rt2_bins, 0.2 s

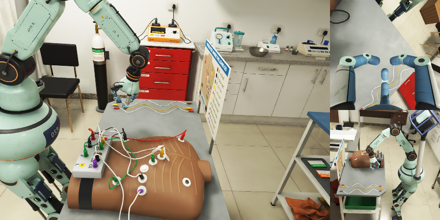R 389 65 130, -31 13 -94, -22 95 21, 25, tips 0 -21 133, 17 11 133, -18 10 133. Base. Camera 538 -828 631, 5 86 -50, 100 -2 6

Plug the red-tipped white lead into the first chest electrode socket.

0 121 162 118 126 144 149 209 128 128 128 128 128 128 128 128 128 128 128 128
